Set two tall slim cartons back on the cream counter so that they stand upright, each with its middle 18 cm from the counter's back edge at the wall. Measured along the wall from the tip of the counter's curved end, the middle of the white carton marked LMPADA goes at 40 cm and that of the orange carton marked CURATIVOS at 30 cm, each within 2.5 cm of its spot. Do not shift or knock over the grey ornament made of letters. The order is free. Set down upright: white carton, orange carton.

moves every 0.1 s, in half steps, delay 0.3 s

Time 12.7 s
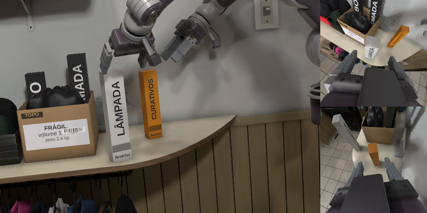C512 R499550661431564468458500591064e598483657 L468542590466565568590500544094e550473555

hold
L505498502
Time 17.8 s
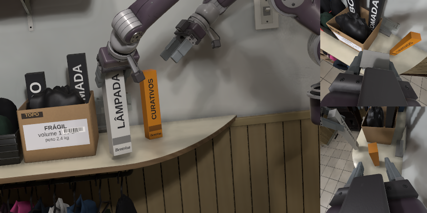C512 R499550661431564468458500591064e598483657 L458554609467564569590500543059e538483563

L502496551501506502500
L500496568501508502500
L500496584498508501500
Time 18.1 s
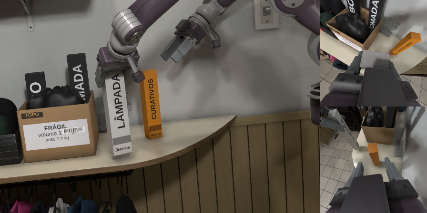C512 R499550661431564468458500591064e598483657 L458554610467564569590500543059e538484564

L500496593498508501500
L501496595500510500500
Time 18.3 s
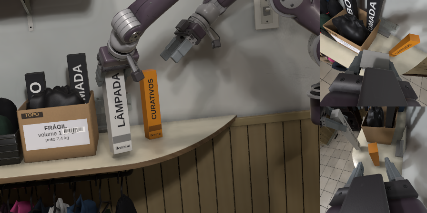C512 R499550661431564468458500591064e598483657 L458554616469564570591500541059e537485567

L503496594500510500500
L501494595501508502500
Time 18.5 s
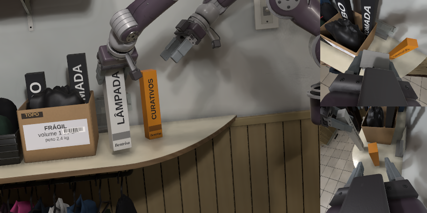C512 R499550661431564468458500591064e598483657 L457554625471565570592500538059e535487572

L500496593501508502500
L501504579
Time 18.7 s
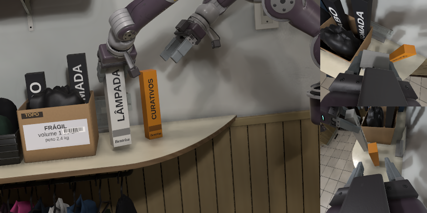C512 R499550661431564468458500591064e598483657 L457554635474565572594500535059e534491577

L501512561
L501514536
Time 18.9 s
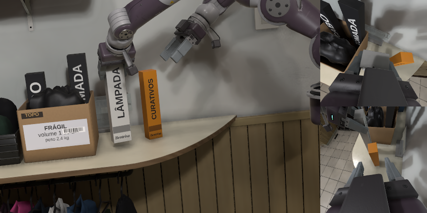C512 R499550661431564468458500591064e598483656 L456554645476565572595500532059e532495582

L503516514
L504514503
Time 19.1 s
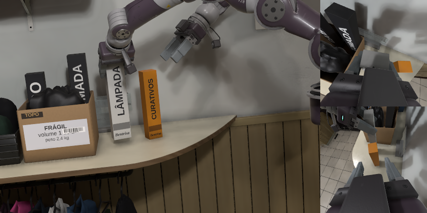C512 R499550661431564468458500591064e598483656 L456555653477565573595500530059e531498585

L504510498
L504504498
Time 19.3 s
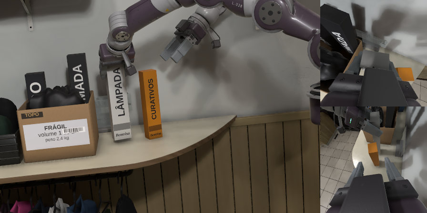C512 R499550662431564468458500591064e598483656 L456557657477565573595500530059e531500587

hold
hold
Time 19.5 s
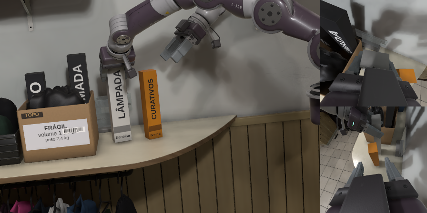C512 R499550661431564468458500591064e598483656 L456559657477565573595500530059e530501587

L503498501500500500500
hold
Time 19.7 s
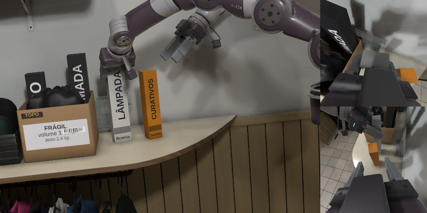C512 R499550661431564468458500591064e598483656 L456559657477564573595500530059e530501587

hold
hold
